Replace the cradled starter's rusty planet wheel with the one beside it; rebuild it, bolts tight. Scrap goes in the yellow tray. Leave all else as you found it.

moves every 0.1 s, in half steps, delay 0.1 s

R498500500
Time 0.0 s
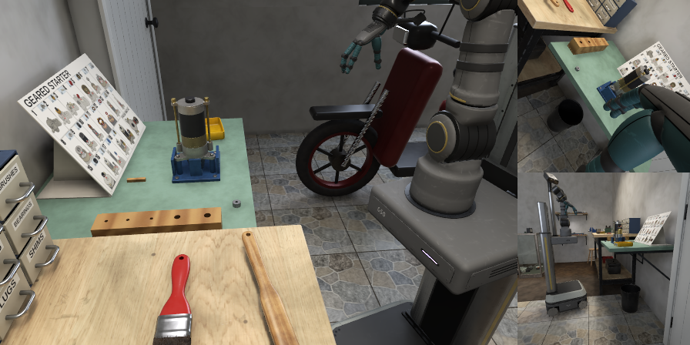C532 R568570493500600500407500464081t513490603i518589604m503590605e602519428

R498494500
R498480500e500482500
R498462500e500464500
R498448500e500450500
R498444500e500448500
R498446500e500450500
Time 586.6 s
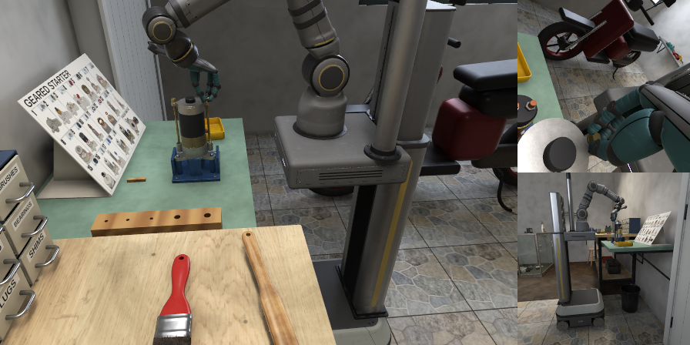C532 R466585478500600500581500559004t509531604i521546606m506548605e516511481

Rt502498500i500502500m500503500
Rt502498500i500503500m500503500
Rt501496500i500503500m500504500
hold
Rt501496500
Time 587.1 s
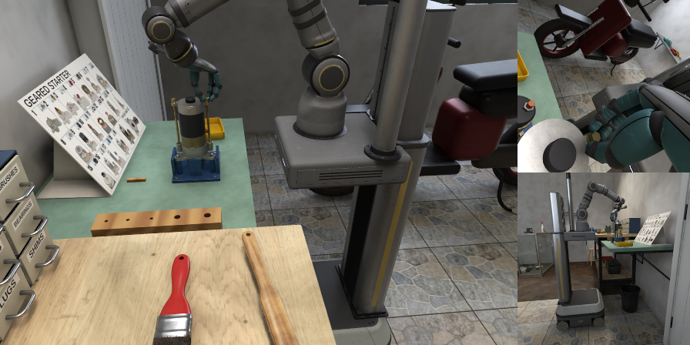C532 R466585478500600500582500558011t512527604i521550605m506552605e516511481

hold
hold
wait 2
R500480502
R498462502t500496501i500506500m500503500
R498448502500492500500t500491501i500511500m500509500
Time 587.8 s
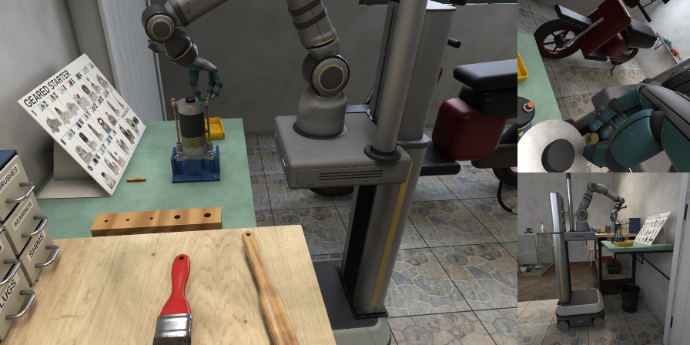C532 R466583478500600500581500558015t512524604i521551606m506553605e516511481

R496444502500480500500t500486501i500516500m500514500
R494438501500464500500t500486500i499515500m500515500
R492436501500450500500t500491500
R492434501500442500500
R490434501500442500500
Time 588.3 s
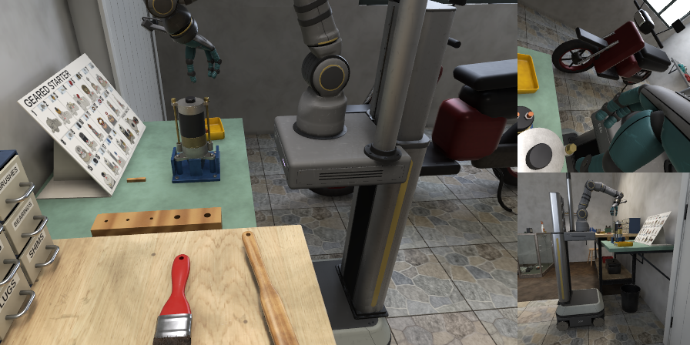C532 R464570478500600500565500576048t512509605i520569606m506570605e521509481

R492438501500446500500i500501500
R492446501500452500500
R494466501500468500500
hold
hold
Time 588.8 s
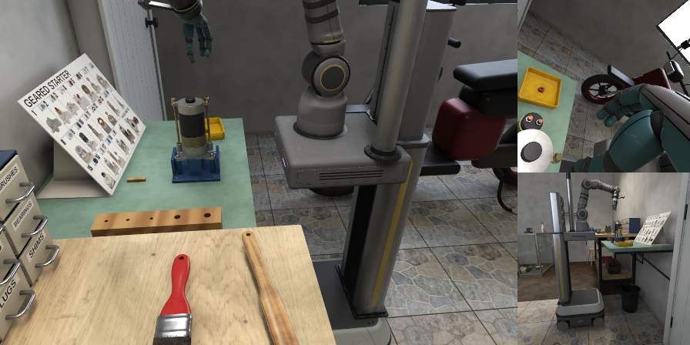C532 R463558478500600500534500594050t512508605i520570606m506571605e529507482

hold
hold
hold
hold
hold
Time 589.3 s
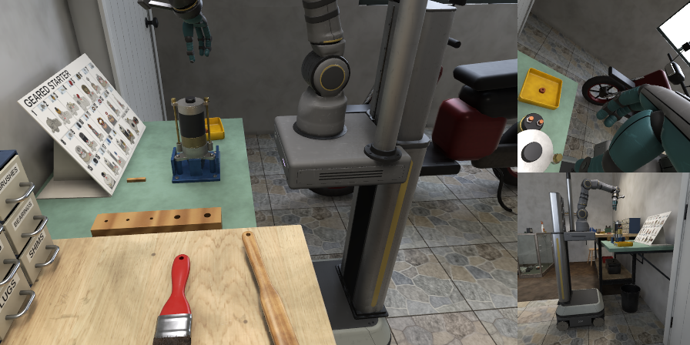C532 R463558478500600500534500594050t512508605i520570606m506571605e529507482

hold
hold
hold
hold
hold
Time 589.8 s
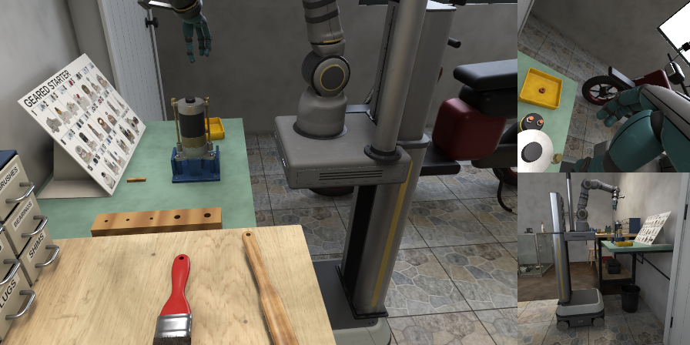C532 R463558478500600500534500594050t512508605i520570606m506571605e529507482

done
